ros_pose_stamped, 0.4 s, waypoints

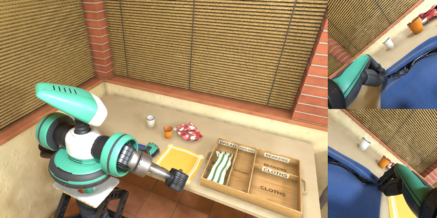R 454 -126 826, 51 0 -86, 86 0 51, 0, tips 15 38 125, 21 51 125, 4 51 125, -12 50 122, -28 53 109. L 452 112 825, 50 0 -87, -87 -2 -50, 0, tips 14 -38 125, 21 -51 126, 4 -50 125, -12 -50 122, -28 -52 109. Base. Camera -548 -716 1915, 76 38 -54, 44 -90 -1
right_pose: {position: {x: 0.4537, y: -0.1256, z: 0.8263}, orientation: {x: 0.682, y: 0.683, z: 0.185, w: 0.186}}
right_gripper: {position: 0.0000}
right_thumb: {thumb_x: 0.0149, thumb_y: 0.0381, thumb_z: 0.1248}
right_index: {index_x: 0.0214, index_y: 0.0513, index_z: 0.1255}
right_middle: {middle_x: 0.0037, middle_y: 0.0508, middle_z: 0.1247}
right_ring: {ring_x: -0.0122, ring_y: 0.0500, ring_z: 0.1216}
right_little: {little_x: -0.0276, little_y: 0.0526, little_z: 0.1093}
left_pose: {position: {x: 0.4515, y: 0.1117, z: 0.8247}, orientation: {x: -0.691, y: 0.676, z: -0.183, w: 0.181}}
left_gripper: {position: 0.0000}
left_thumb: {thumb_x: 0.0145, thumb_y: -0.0379, thumb_z: 0.1252}
left_index: {index_x: 0.0210, index_y: -0.0512, index_z: 0.1259}
left_middle: {middle_x: 0.0035, middle_y: -0.0502, middle_z: 0.1254}
left_ring: {ring_x: -0.0122, ring_y: -0.0498, ring_z: 0.1217}
left_little: {little_x: -0.0280, little_y: -0.0517, little_z: 0.1093}
base: {forward: 0.0000, left: 0.0000, turn_left: 0.000}

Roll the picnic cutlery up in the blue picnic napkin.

right_pose: {position: {x: 0.4538, y: -0.1256, z: 0.8270}, orientation: {x: 0.682, y: 0.683, z: 0.185, w: 0.186}}
right_gripper: {position: 0.0133}
right_thumb: {thumb_x: 0.0150, thumb_y: 0.0304, thumb_z: 0.1243}
right_index: {index_x: 0.0212, index_y: 0.0631, index_z: 0.1254}
right_middle: {middle_x: 0.0037, middle_y: 0.0632, middle_z: 0.1253}
right_ring: {ring_x: -0.0122, ring_y: 0.0623, ring_z: 0.1217}
right_little: {little_x: -0.0277, little_y: 0.0641, little_z: 0.1093}
left_pose: {position: {x: 0.4517, y: 0.1118, z: 0.8248}, orientation: {x: -0.691, y: 0.676, z: -0.183, w: 0.181}}
left_gripper: {position: 0.0107}
left_thumb: {thumb_x: 0.0148, thumb_y: -0.0321, thumb_z: 0.1245}
left_index: {index_x: 0.0211, index_y: -0.0621, index_z: 0.1253}
left_middle: {middle_x: 0.0043, middle_y: -0.0611, middle_z: 0.1254}
left_ring: {ring_x: -0.0123, ring_y: -0.0617, ring_z: 0.1212}
left_little: {little_x: -0.0280, little_y: -0.0617, little_z: 0.1093}
base: {forward: 0.0002, left: 0.0000, turn_left: 0.000}
